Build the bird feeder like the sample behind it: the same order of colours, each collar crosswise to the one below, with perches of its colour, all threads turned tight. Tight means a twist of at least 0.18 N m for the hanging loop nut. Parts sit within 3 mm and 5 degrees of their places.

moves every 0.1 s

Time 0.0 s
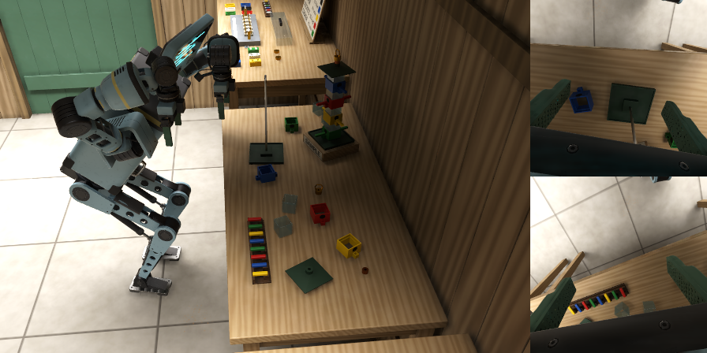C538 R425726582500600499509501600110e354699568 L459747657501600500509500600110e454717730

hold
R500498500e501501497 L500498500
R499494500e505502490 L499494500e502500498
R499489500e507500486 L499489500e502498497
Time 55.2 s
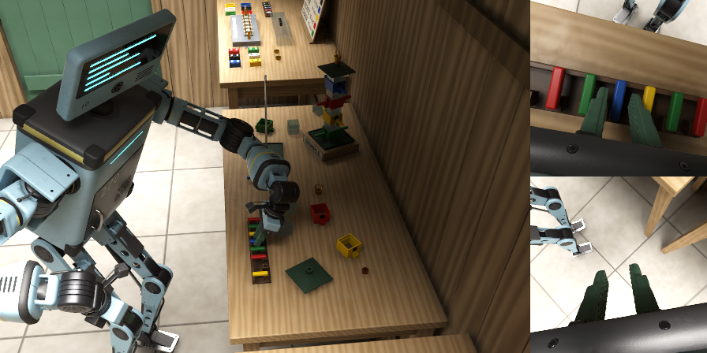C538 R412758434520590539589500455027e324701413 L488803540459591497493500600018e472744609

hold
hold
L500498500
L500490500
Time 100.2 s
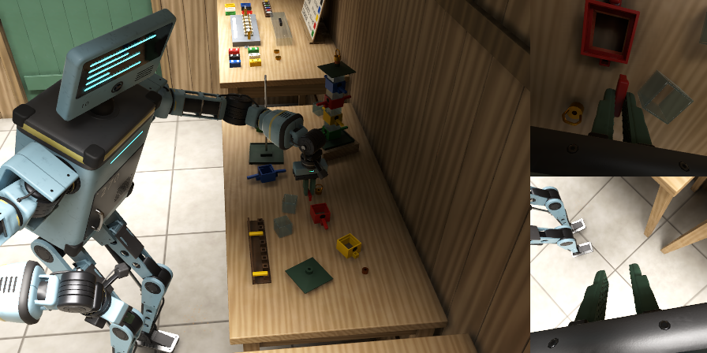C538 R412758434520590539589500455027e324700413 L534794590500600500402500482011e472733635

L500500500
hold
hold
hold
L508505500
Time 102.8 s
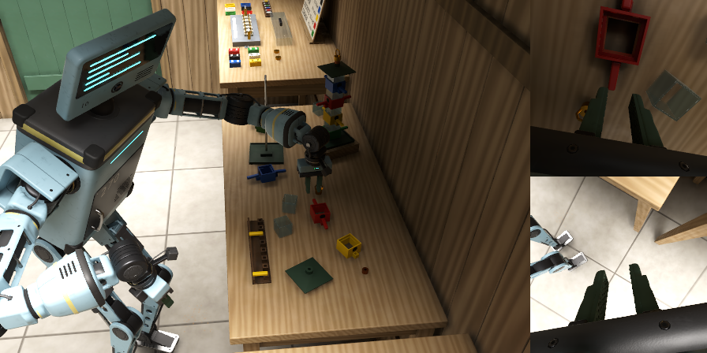C538 R435766453522595523573500432027e353722409 L537789591501600500401501486027e473730635

R536513533496514504500 L473459513500512501500
R536513533496514504500 L471460513500513500500
R536513533496514505500 L470461514500513500500
R536513533496514505500 L469461515500513501500
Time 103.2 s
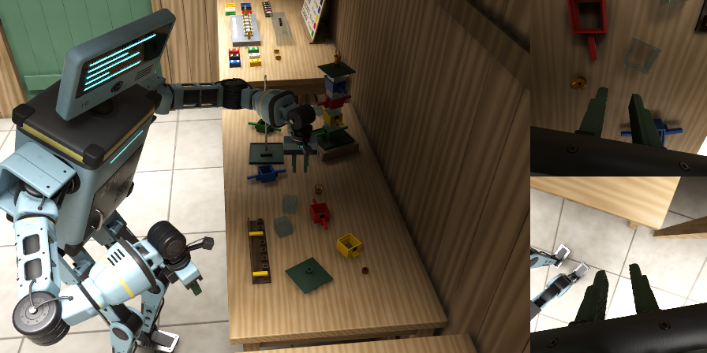C538 R451772468519597513557500418027e380733416 L524771597501600500400501505027e468724650

R535513533497513505500 L466465516500514501500
R535512533497513505500 L463470517500515501500
R535512533497514505500 L459476519500515501500
R535512534497514505500 L456483520500515501500
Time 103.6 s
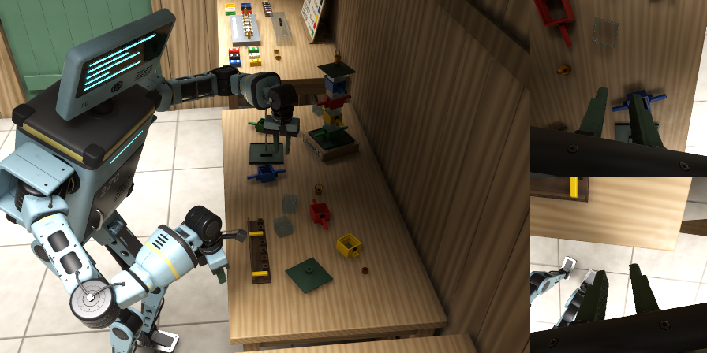C538 R467778482512599505539500408027e402738430 L508757605501600500404501526027e460718663

R535513534498513505500 L454491521500516501500
R535512534499513505500 L454498522500515501500
R534512533499513505500 L455505521500514501500
R532513531499512505500 L457509519500513501500
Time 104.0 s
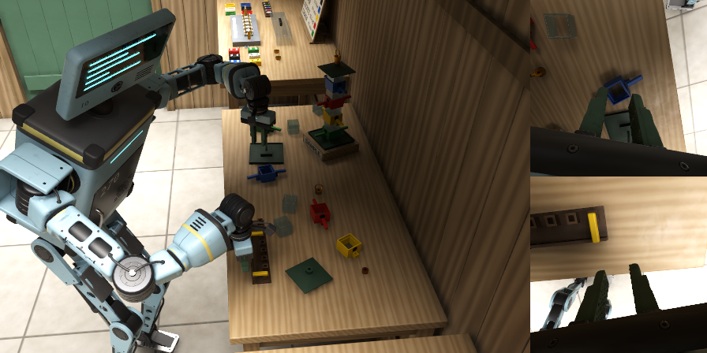C538 R482783497504600501519500402027e420739450 L488756614501600500412500547027e445713677

R525518524499510504500 L466509515499510501500
R518522517500507502500 L477507511499507501500
R510523508 L489503505
R504521502500501500500 L497501501
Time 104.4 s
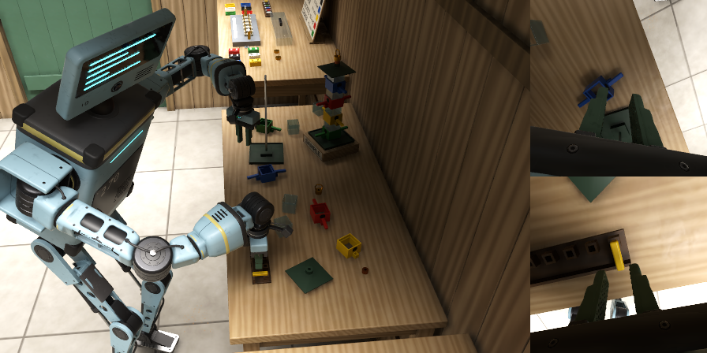C538 R491792505500600500508500400027e426739463 L478759619500600500418500557027e435709684

R502514500 L500500500500500500500
L500500500
hold
hold
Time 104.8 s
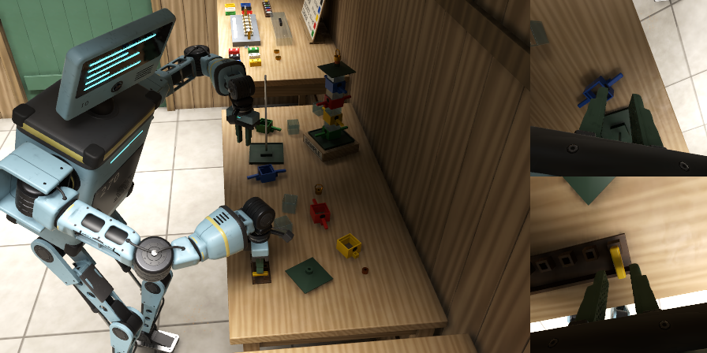C538 R491795505500600500508500400027e426741464 L478759619500600500418500557027e435709684

R499507500
R499514500500499500500
R499517500
R500516500
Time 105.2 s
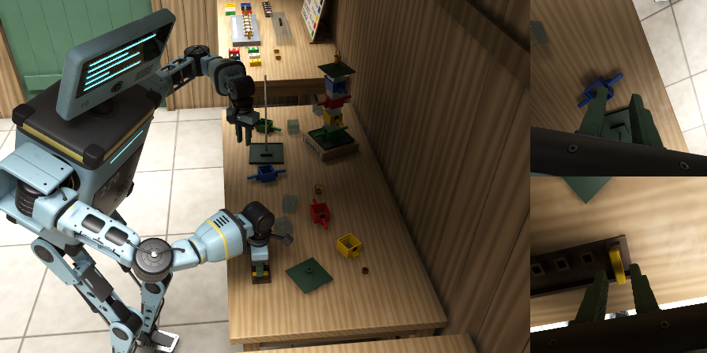C538 R491800505500600500509500400027e425742465 L478759619500600500418500557027e435709684

R500512500
R500507500
hold
R500501500
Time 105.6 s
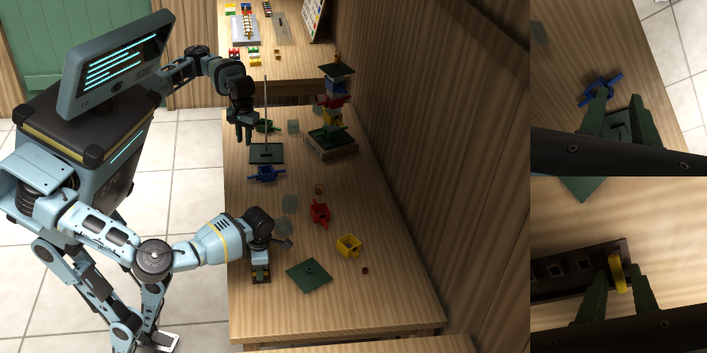C538 R491804505500600500509500400027e425744466 L478759619500600500418500557027e435709684

R500500500500500500473
hold
hold
hold
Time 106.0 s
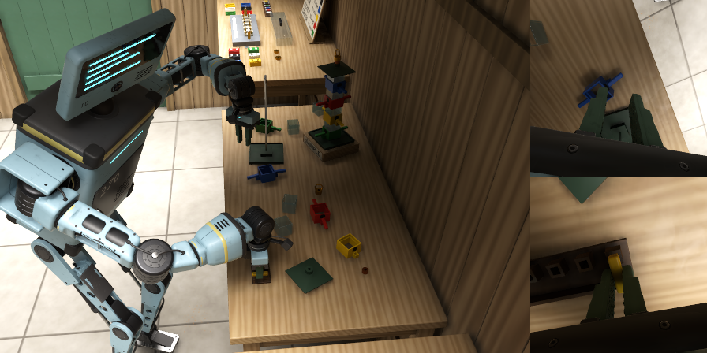C538 R491804505500600500509500400011e425744466 L478759619500600500418500557027e435709684

R500499500
R500491500
R500482500
R499474499
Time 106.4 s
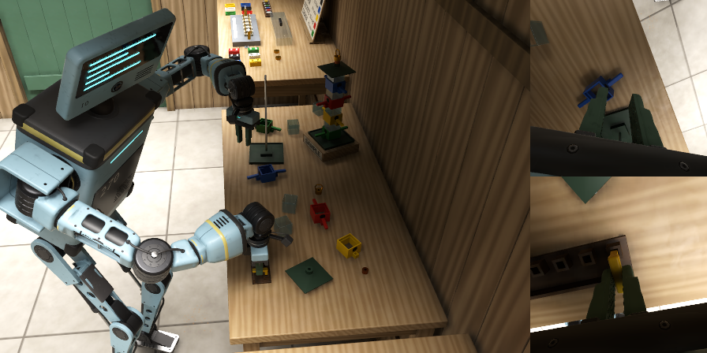C538 R491799505500600500509500400011e425742465 L478759619500600500418500557027e435709684

R496471496500499500500
R490476490500496500500
R483482483500495500500
R474485475500493501500
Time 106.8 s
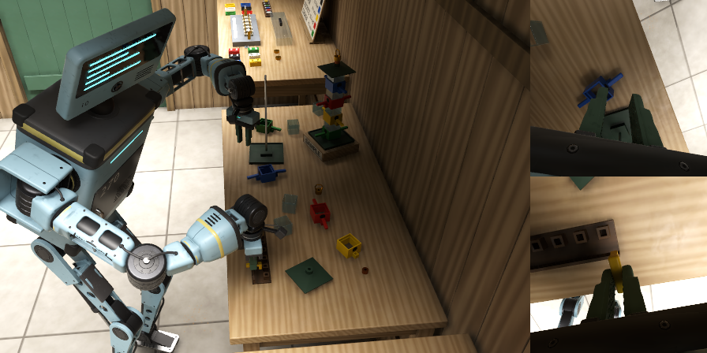C538 R485788500501600500515500401011e423739457 L478759619500600500418500557027e435709684

R467486469500490501500
R464486466500489500500
R464486466500490501500
R464486466500490501500
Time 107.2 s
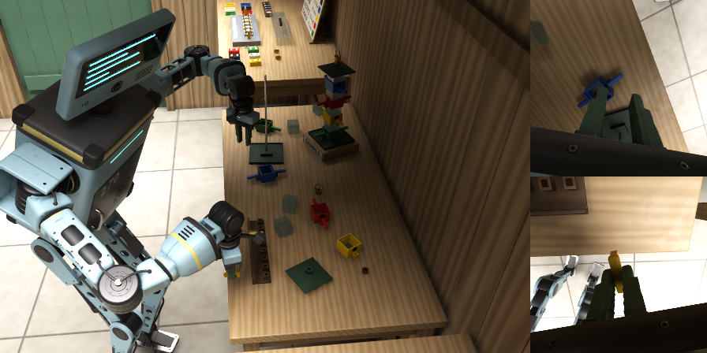C538 R469782485501600500530500405011e412738439 L478759619500600500418500557027e435709684

R464487466500489501500e468489463
R464487466500489501500e466482463
R464486466500490501500e464483466
R464486466501490500500e461486470
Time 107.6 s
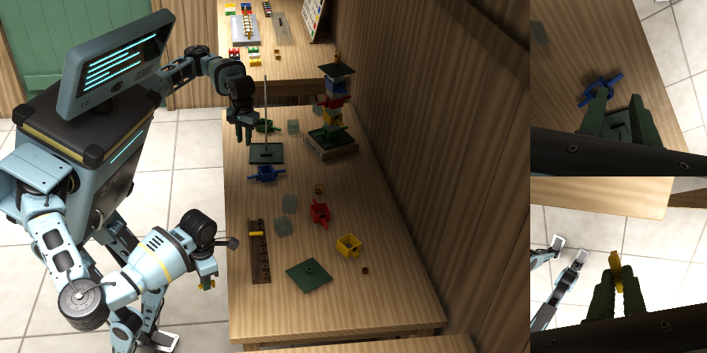C538 R453776470500600500545500411011e396732423 L478759619500600500418500557027e435709684

R464486467501490500500
R464486467500490501500
R465486466500489501500
R465486466500489501500
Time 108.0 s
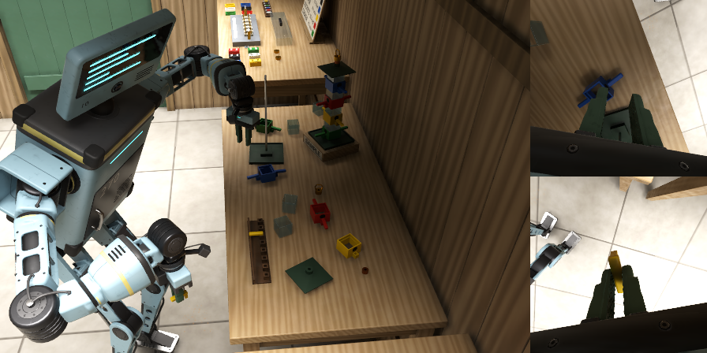C538 R437769455500600500559500419011e377726413 L478759619500600499418500557027e435709684

R464486467500490500500
R464486467500490500500
R465486467500490500500
R466486467500490500500
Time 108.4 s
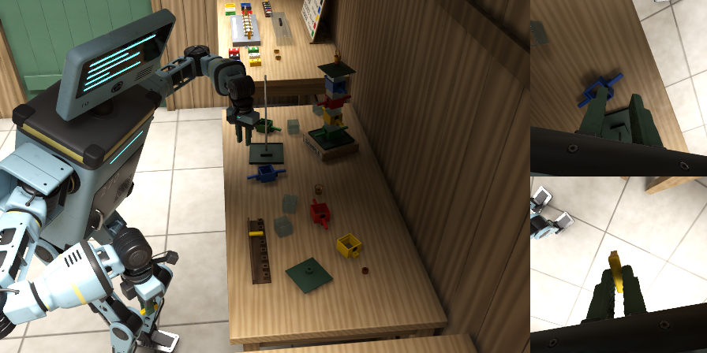C538 R421763441501600500571500429011e355717408 L478759619500600499418500557027e435709684

R467487469500490501500
R474489476500492501500
R482493483500495500500
R491496491
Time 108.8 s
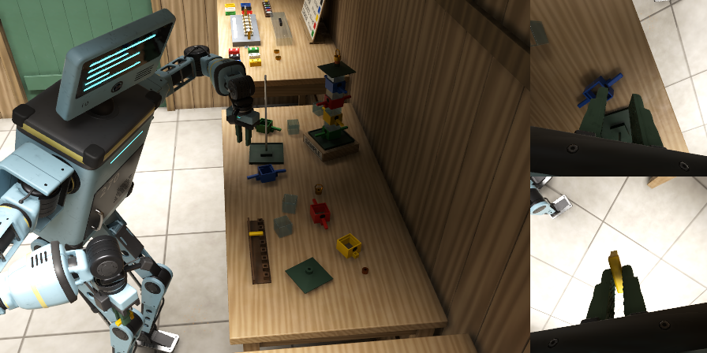C538 R411759431500600500578500437011e338709409 L478759619500600500418500557027e435709684

hold
hold
hold
hold
hold
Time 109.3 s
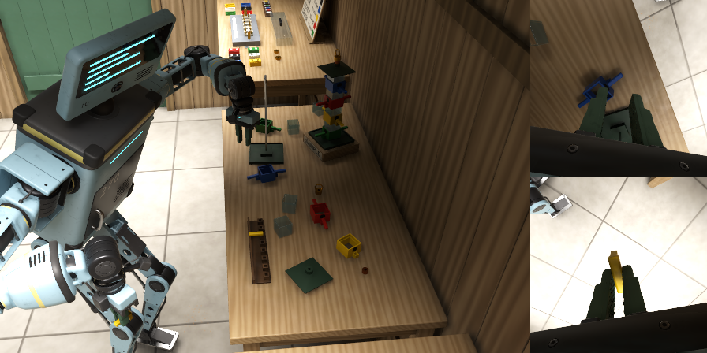C538 R411759431500600500578500437011e337709409 L478759619500600500418500557027e435709684

B501502505
B503504515
B506506526
R501500500 B508509536
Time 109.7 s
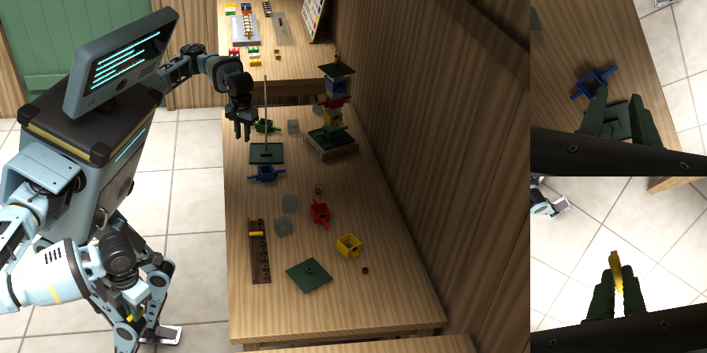C538 R420759435500600500581500441011e345709409 L476759627500600500415500552027e431709688

B510512546
B511514554
R500500501 B513516561
B514517567
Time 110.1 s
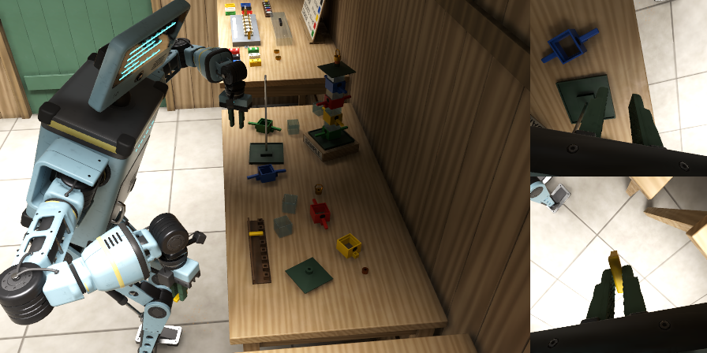C538 R447759452500600500590500456011e375709413 L469759650500600500407500536027e415709701

B515519573
B515520576
B516520577
B516520578
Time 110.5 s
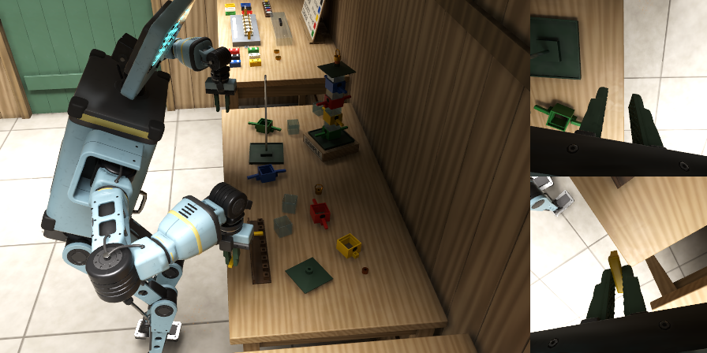C538 R478759481500600500598500478011e416709426 L453759679500600500401500514027e389709716

B515520577
B515519574
B514518570
B513517565
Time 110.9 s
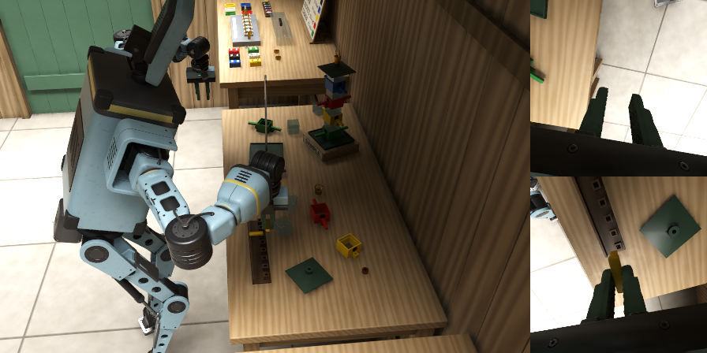C538 R500759515500600500600500501011e453709448 L431759702500600500400500491027e361709724

B512515557
B511513550
B509510541
B507508532
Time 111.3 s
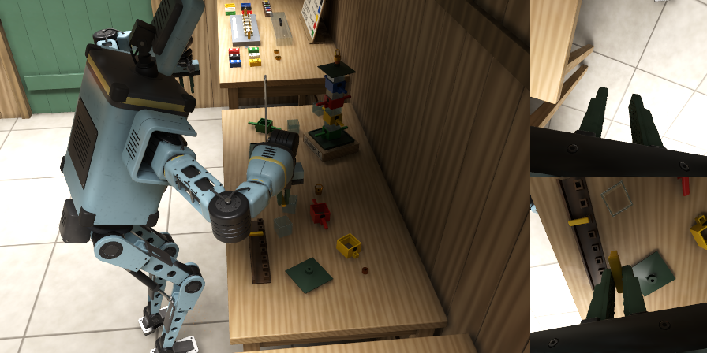C538 R510759539500600500599500515011e475709468 L415759715500600500403500477027e340709726

B504505521
B502503510
hold
hold
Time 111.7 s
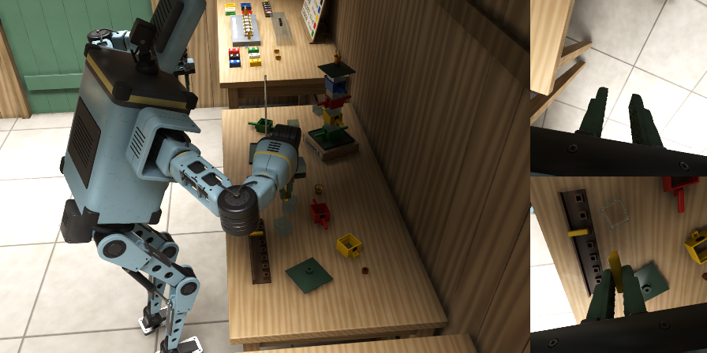C538 R512759544500600500598500518011e480709473 L412759717500600500403500474027e335709726

hold
hold
hold
R508504497500498500500
R517509493500496500500
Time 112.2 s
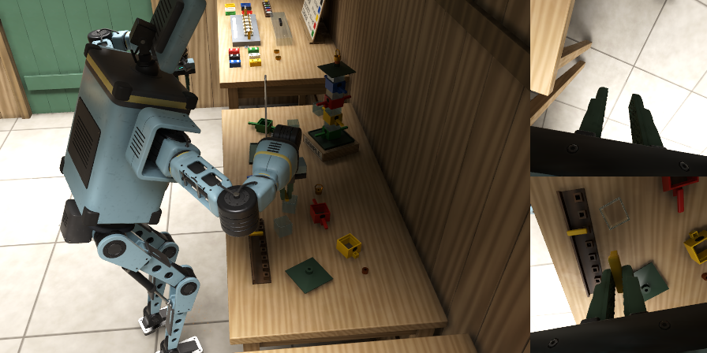C538 R513759543500600500598500519011e480709473 L412759717500600500403500474027e335709726

R528514488500495500500
R536518484500493500500
R540521483500492500500
R542522483500491499500
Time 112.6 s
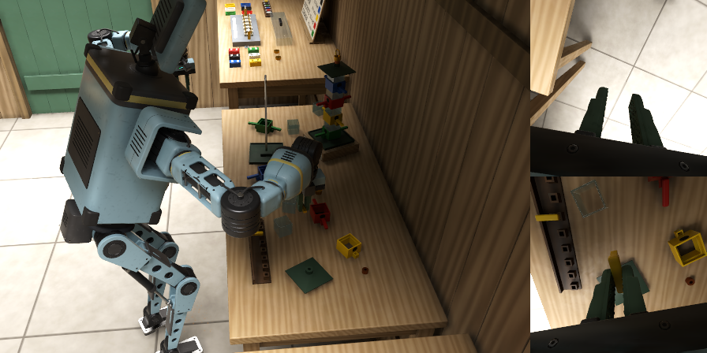C538 R527767537499600500596501529011e482711475 L412759717500600500403500474027e335709726

R542521482500491499500
R542521482500491499500
R542521483500492499500
R542522483500492499500
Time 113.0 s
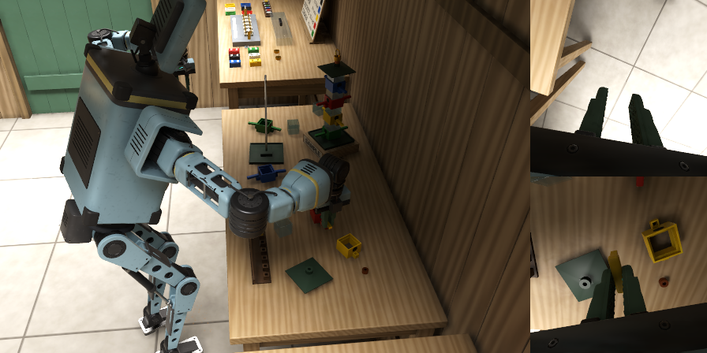C538 R546777528500600500591500541011e487716479 L412759717500600500403500474027e335709726

R542522482500491499500
R541521483500491499500
R535520486500493499500
R527520490500495499500
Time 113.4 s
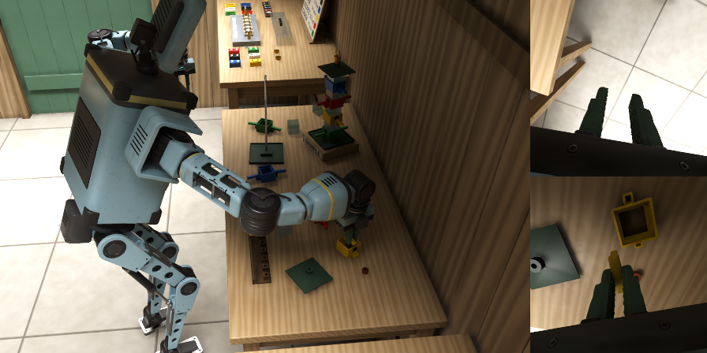C538 R563786521499600500585500552011e493722488 L412759717500600500403500474027e335709726

R516520494500497499500
R507519498
R502512500
hold
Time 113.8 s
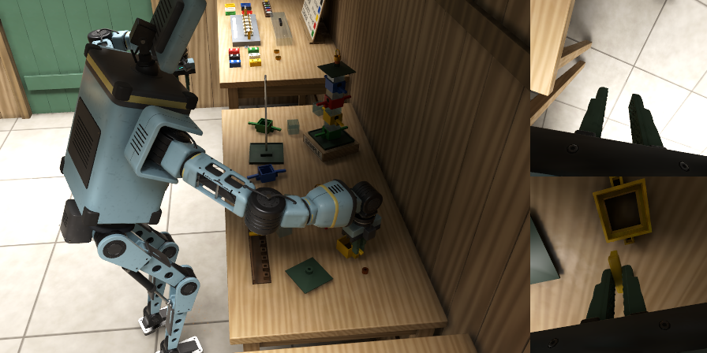C538 R567794519500600500584500555011e496726492 L412759717500600500403500474027e335709726

hold
hold
hold
R506505504500499500500
R511510508
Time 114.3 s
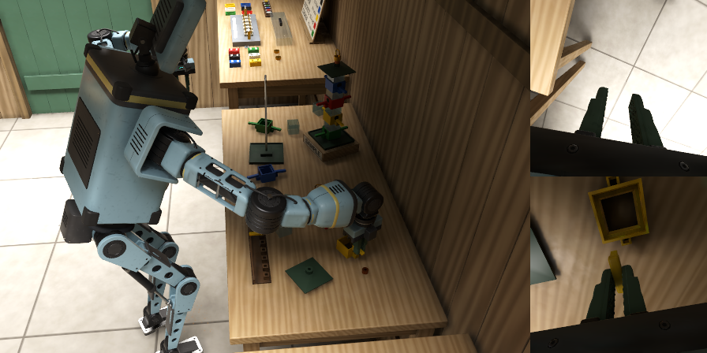C538 R569795520500600500583500555011e496726493 L412759717500600500403500474027e335709726

R509514510
R506516508
R502513504
R500509501
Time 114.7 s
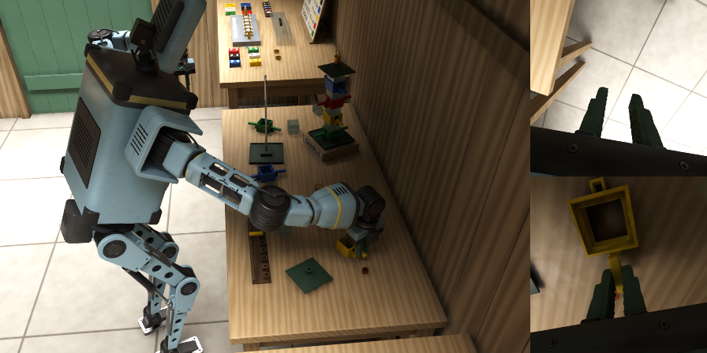C538 R571801522500600500583500555011e499730499 L412759717500600500403500474027e335709726

R500508500
R500509501
R500509500
R500509500
